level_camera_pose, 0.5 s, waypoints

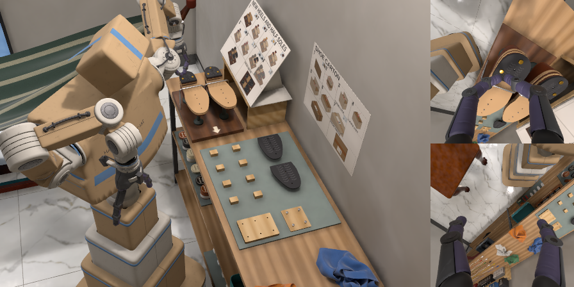R -207 1119 870, 0 100 0, 51 0 86, 126, tips 0 -74 146, 0 74 147. L -127 1435 1839, 14 98 -12, 66 0 75, 3, tips 0 11 145, 0 -9 145. Base. Camera 1619, 1 72 70, 100 -1 0
R448780468500600500551500586126t500500500i500500500 L468859710514598488566500575003t500500500i500500500 B500500500

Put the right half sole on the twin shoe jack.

R448780467500600500551500586126 L468858710514598488566500575027t500511501i500487502
